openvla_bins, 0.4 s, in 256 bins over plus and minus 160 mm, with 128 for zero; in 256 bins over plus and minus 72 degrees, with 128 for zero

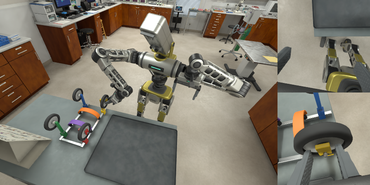R -231 62 965, -74 34 58, 27 -64 72, 40. L 261 7 745, -5 74 67, -88 -35 32, 110. Base. Camera 883, 5 -74 -67

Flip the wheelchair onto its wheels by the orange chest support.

143 106 103 117 151 130 92 128 128 128 128 128 128 255 128 128 128
